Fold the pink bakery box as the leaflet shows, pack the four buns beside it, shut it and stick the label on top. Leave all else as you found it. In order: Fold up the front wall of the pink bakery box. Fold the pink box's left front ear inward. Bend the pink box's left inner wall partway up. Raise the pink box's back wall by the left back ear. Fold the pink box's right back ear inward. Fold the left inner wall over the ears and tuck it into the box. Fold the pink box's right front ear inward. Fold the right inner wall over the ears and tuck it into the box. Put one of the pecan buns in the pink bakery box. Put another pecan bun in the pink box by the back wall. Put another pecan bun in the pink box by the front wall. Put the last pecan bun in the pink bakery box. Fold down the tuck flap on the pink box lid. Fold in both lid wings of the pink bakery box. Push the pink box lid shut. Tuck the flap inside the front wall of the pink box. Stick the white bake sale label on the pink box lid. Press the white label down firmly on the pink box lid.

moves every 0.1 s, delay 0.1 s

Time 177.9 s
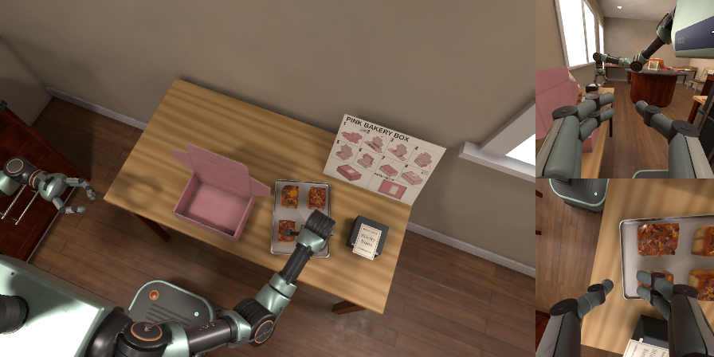C568 R532815315493600496512505599031t500476646i512524646m488524647e489764253 L360769338591503459459500409029t500523645i512478646m488478646e261758298

R513487493499510496500
R503496497
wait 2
R499499499500500500500
B500500501
B500497507
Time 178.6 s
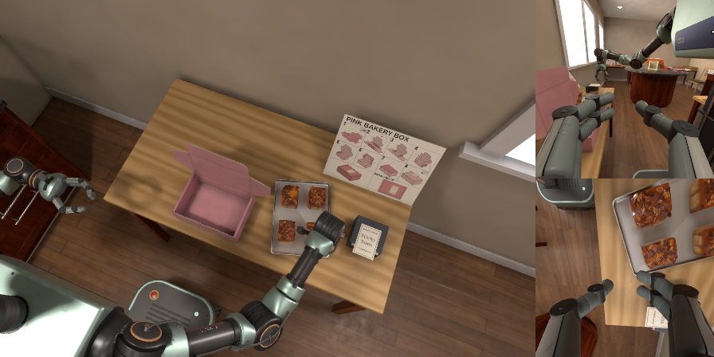C568 R540808312499600494531506595031t500476646i512524646m488524647e493761252 L360769338591503459459500409029t500523645i512478646m488478646e261758298

B499492519
B499486534
B499480547
B499475557
B498472565
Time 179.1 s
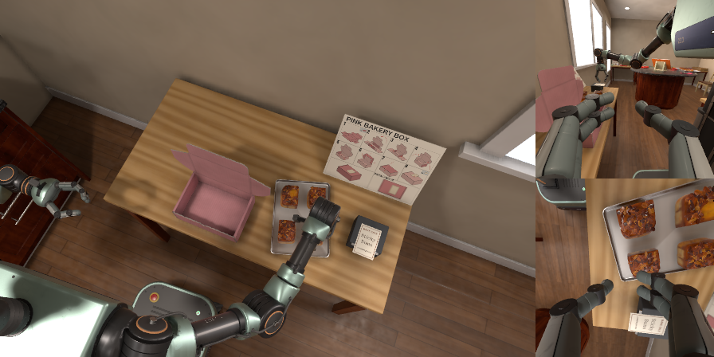C568 R537807325500600494522505597031t500476646i512524646m488524647e496761261 L356769334594503467467500406029t500523645i512478646m488478646e261758285

B499470573
B499470574
B499470573
B499470571
R499499499 B499472568
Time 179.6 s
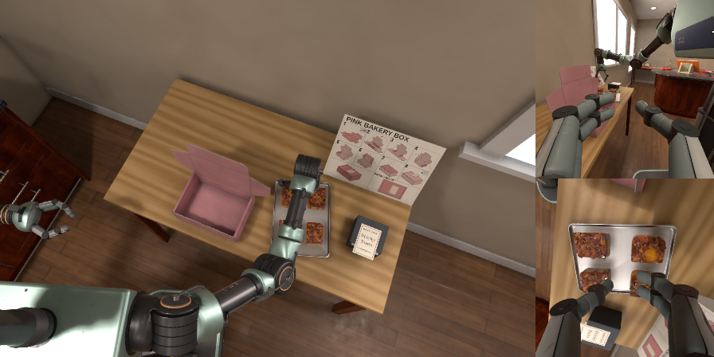C568 R525808359501600494497506600031t500476646i512524646m488524647e502761287 L348769322600503493493500400029t500523645i512478646m488478646e269758250

B499477557
B499481546
B499486535
B499491521
hold
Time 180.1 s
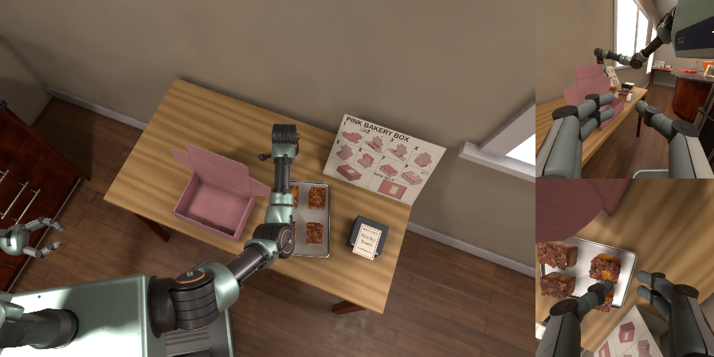C568 R510808384502600495476506597031t500476646i512524646m488524647e502761308 L344769311599504513513500401029t500523645i512478646m488478646e281758225

hold
hold
hold
hold
hold
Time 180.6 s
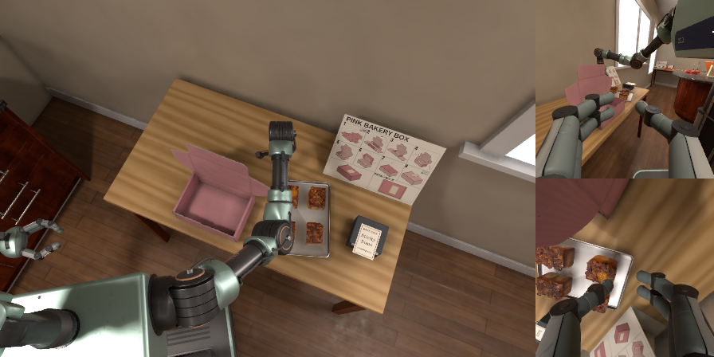C568 R509808385502600495475506597031t500476646i512524646m488524647e502761309 L344769311599503514514500401029t500523645i512478646m488478646e281758223

R512510484501510497500
R523520470503520493500
R526525463505525492500
R523524466505524492500
R514516478503515495500
